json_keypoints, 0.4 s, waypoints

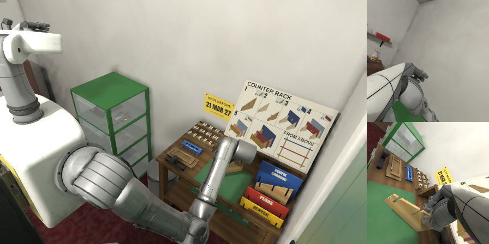R 681 -342 143, 32 -14 -94, 62 78 10, 1, tips 17 40 134, 26 57 135, 7 58 135, -11 46 60. L 386 491 597, 90 -25 -35, -34 -91 -23, 104, tips 9 10 133, 25 -112 135, 6 -113 135, -11 -113 131. Base. Camera -112 -583 947, 66 45 -61, 60 -80 5
{"right": {"points": [641.8, -325.6, 255.9, 674.3, -350.0, 142.5, 687.1, -333.7, 144.5], "thumb": [16.9, 40.3, 134.1], "index": [26.1, 57.0, 135.4], "middle": [6.7, 57.7, 135.4], "ring": [-10.7, 46.3, 60.2]}, "left": {"points": [277.9, 521.1, 638.5, 365.1, 434.4, 582.8, 407.6, 547.0, 611.4], "thumb": [8.8, 9.9, 133.1], "index": [24.9, -112.5, 134.8], "middle": [6.5, -112.5, 135.3], "ring": [-11.4, -113.3, 131.3]}, "base": [0.0, 0.0, 0.000]}

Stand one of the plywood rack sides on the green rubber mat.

{"right": {"points": [648.6, -265.0, 240.9, 687.0, -273.8, 127.1, 691.7, -254.0, 129.0], "thumb": [18.4, 57.6, 128.0], "index": [23.6, 48.6, 132.7], "middle": [6.0, 49.3, 131.4], "ring": [-10.7, 45.5, 60.8]}, "left": {"points": [277.9, 521.0, 638.4, 365.2, 434.4, 582.7, 407.6, 547.0, 611.4]}}
